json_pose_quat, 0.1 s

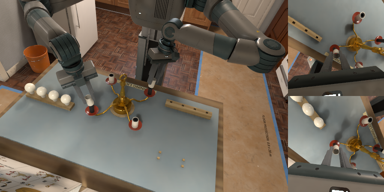R 652 -105 142, -12 13 -98, -68 71 17, 27. L 440 114 142, 12 -13 -98, 68 -71 18, 26. Base. Camera 1111 212 757, -67 -13 -73, -30 95 10
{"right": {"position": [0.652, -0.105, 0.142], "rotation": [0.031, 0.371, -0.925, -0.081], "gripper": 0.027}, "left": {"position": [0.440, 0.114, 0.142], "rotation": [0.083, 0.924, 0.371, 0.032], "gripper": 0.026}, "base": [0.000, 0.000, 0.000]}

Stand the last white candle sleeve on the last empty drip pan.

{"right": {"position": [0.652, -0.105, 0.136], "rotation": [0.030, 0.370, -0.925, -0.082], "gripper": 0.021}, "left": {"position": [0.439, 0.114, 0.135], "rotation": [0.082, 0.925, 0.371, 0.031], "gripper": 0.021}}
